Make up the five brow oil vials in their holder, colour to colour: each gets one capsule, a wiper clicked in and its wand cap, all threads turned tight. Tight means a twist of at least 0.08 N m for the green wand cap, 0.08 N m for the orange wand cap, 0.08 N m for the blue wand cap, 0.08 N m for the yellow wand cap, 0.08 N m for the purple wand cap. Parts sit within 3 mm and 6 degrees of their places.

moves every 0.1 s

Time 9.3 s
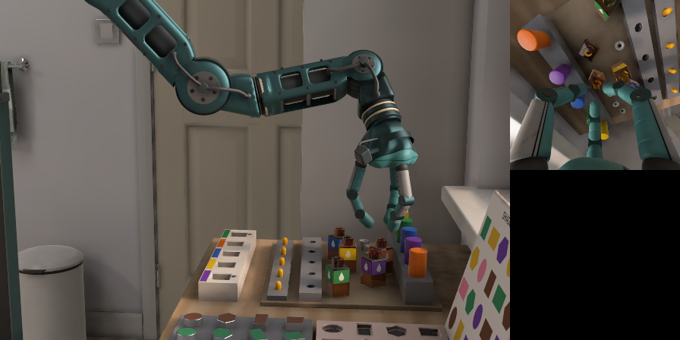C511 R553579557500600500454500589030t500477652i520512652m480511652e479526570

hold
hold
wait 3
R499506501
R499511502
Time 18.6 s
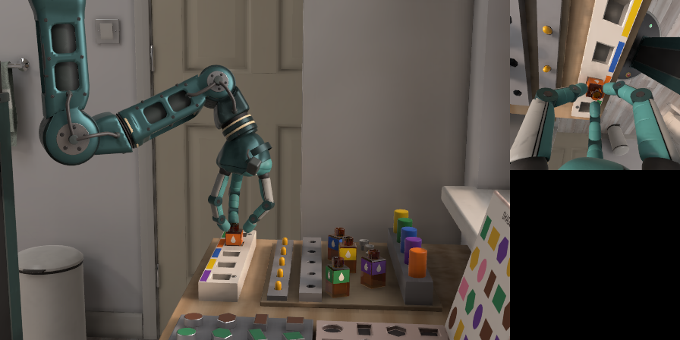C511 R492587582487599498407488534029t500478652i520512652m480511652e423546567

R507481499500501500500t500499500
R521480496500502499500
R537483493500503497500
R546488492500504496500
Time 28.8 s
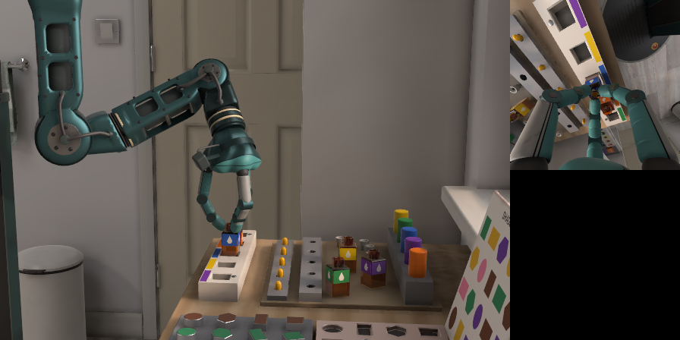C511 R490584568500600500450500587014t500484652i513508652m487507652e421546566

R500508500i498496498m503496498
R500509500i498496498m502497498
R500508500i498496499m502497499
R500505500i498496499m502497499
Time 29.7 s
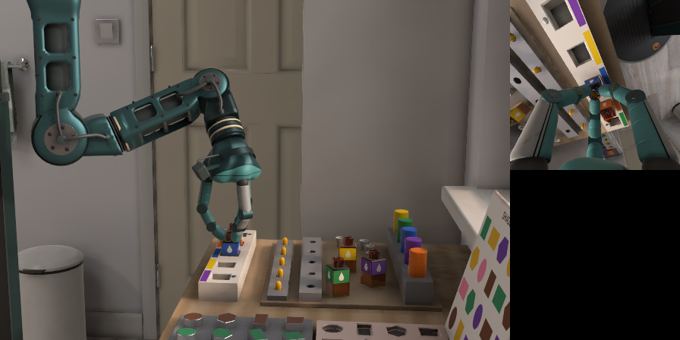C511 R490587568500600500450500587015t500484652i514508652m487507652e420546566

Rt500499500i501500500m499500500
R500500500t500499500i501501500m499501500
Rt500498500i502501500m498501500
Rt500498500i503501500m498501500
Rt500495500i504502500m496502500
hold
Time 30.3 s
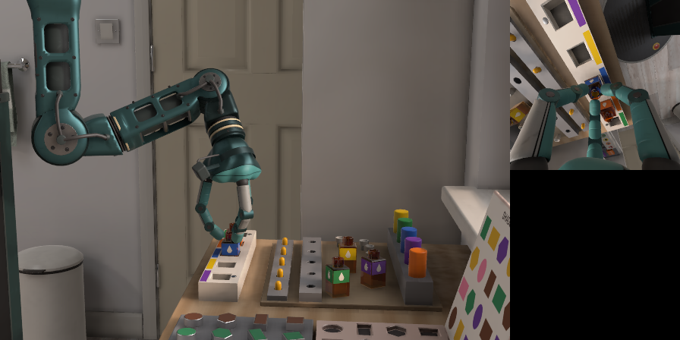C511 R490587568500600500450500587023t500479652i517510652m484509652e420546566

Rm496502500
Ri502501500
hold
Rm498501500
R500498500m499501501
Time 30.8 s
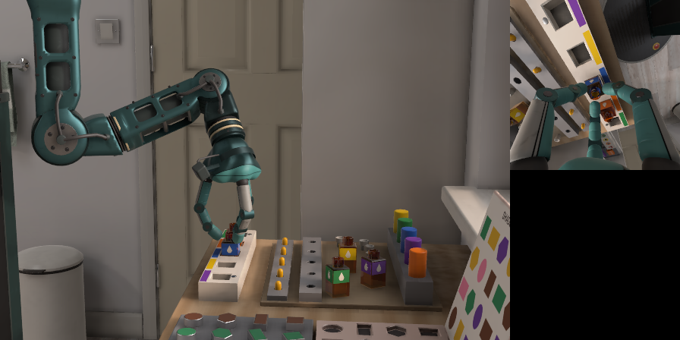C511 R490587568500600500450500587028t500477652i520511652m481511652e420546566

R503489499
R509480499500499500500
R525479497500497500500
R541484494500496500500
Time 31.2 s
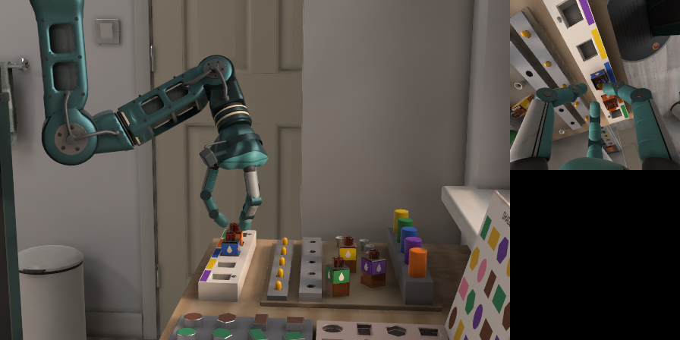C511 R495581567500600500449500586029t500477652i520511652m480512653e426546568

R551488493500495500500
R553491493500494500500
R553492492500494499500
R552494492500494499500
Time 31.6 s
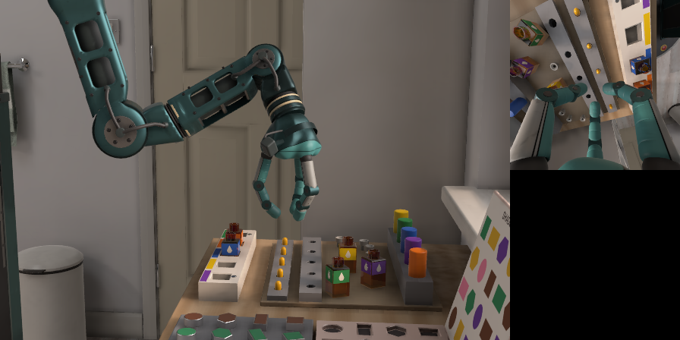C511 R518576564499600500442499581029t500477652i520511652m480512653e447543570

R551496493499494499500
R547500494499494499500
R534507495500496499500
R519513497
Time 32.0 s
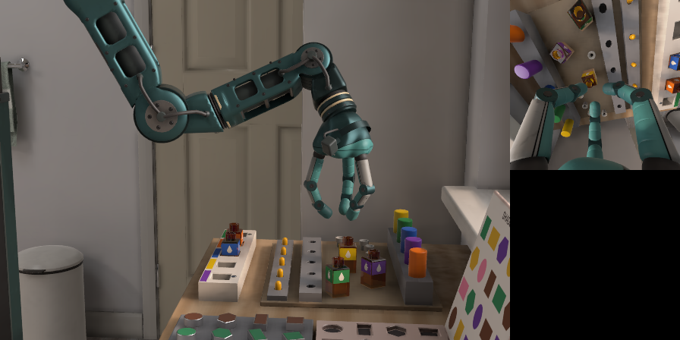C511 R537577561499600500435500576029t500477652i520511652m480512653e462537570

R507510499500499499500
hold
hold
hold
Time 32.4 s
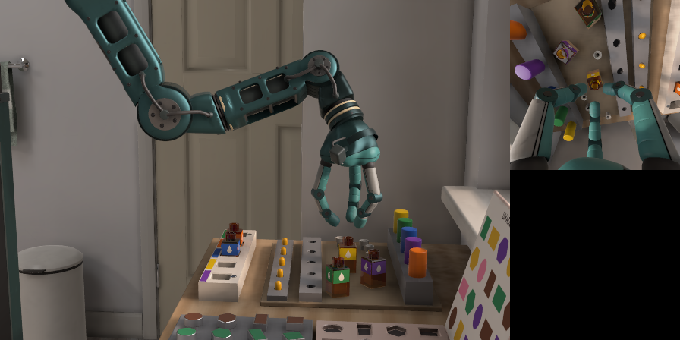C511 R539579561500600500435500576029t500477652i520511652m480512653e463536570

hold
R500508500
R500516500
R499519501
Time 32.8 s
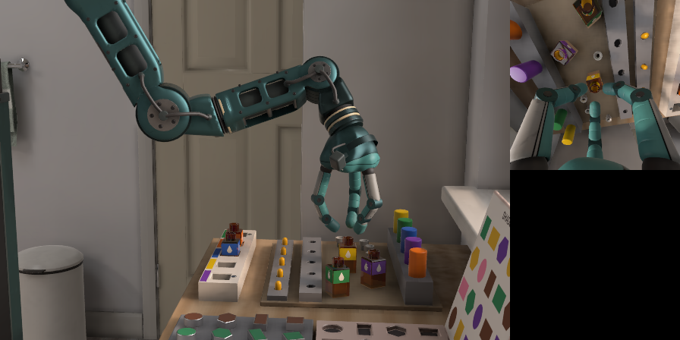C511 R539583561500600500434500576029t500477652i520511652m480512653e463537570

R500516501
R500510500
hold
hold
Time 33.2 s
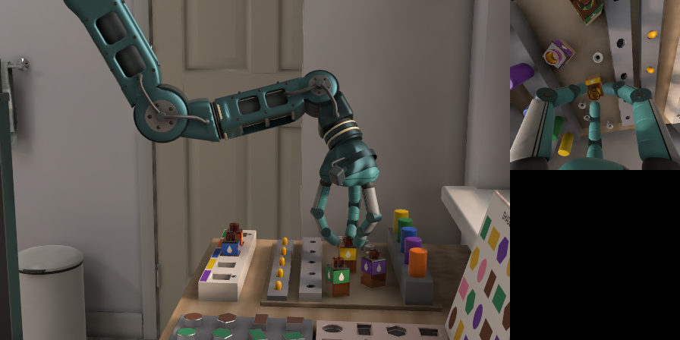C511 R539587561500600500435500576029t500477652i520511652m480512653e462537570

hold
Rt500504501i497498501m505497500
hold
Rt500505500i496498500m505497500
Rt500506500i495497500m505497500
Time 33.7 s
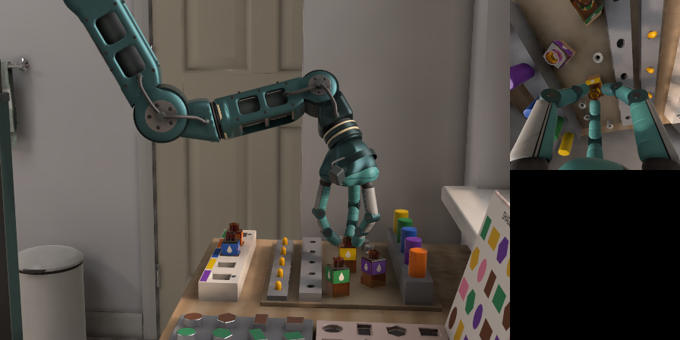C511 R539587561500600500435500576021t500481653i517510653m484509653e462537570

Rt500506500i495497500m505497500
Rt500500499i495497500m503498500
Rt500501499i498499499m503498499
Rt500506497i495497497m507496496
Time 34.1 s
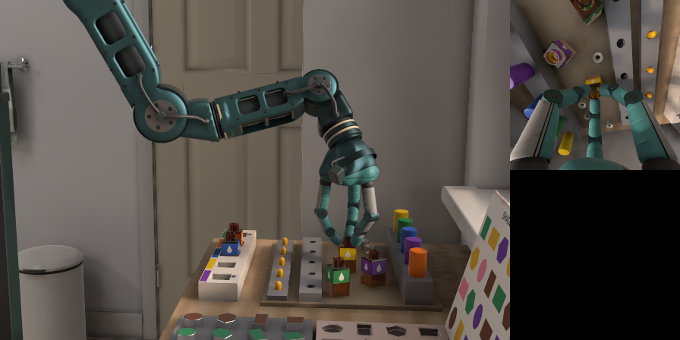C511 R539587561500600500434500576016t500483653i514508653m486508654e462537570

Rt500509497i492496496m509494495
Rt500507498i494496497m508495496
hold
Ri493496496m507496496
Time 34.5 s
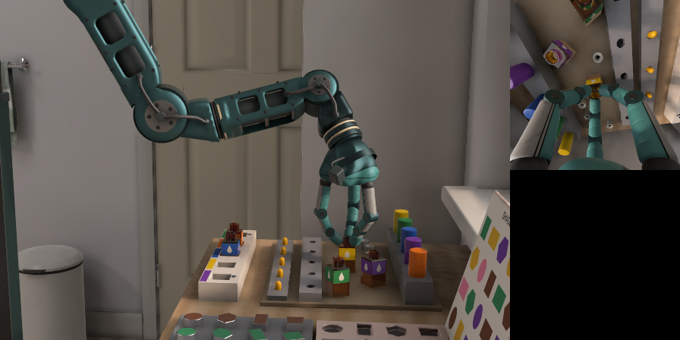C511 R539587561500600500434500576014t500485653i514508653m487507653e462537570

hold
hold
R499491500
R496483499
